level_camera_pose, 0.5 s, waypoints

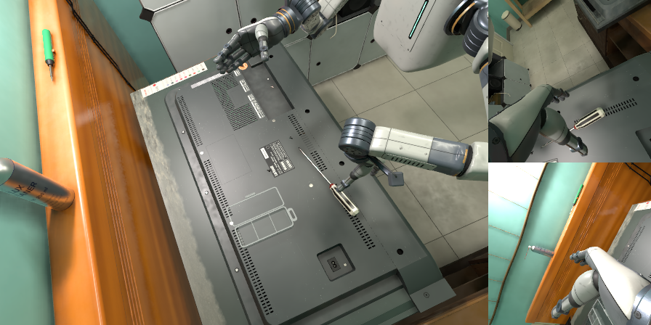R -80 496 483, -28 -12 -95, -94 25 25, 96, tips 15 -12 123, 21 106 124, 4 106 125, -13 107 122, -28 104 102. L 185 732 267, -26 94 -23, -80 -34 -49, 96, tips 15 12 123, 21 -106 124, 4 -106 125, -13 -107 122, -28 -104 102. Camera 917, -13 90 41, 99 15 0
R480624371472488405406525525096t500500500i500500500m500500500r500500500l500500500 L546683317474594477420466451096t500500500i500500500m500500500r500500500l500500500

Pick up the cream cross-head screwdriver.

L545689316474594477420466451060t500478501i500523501m500523500r500523500l501517507
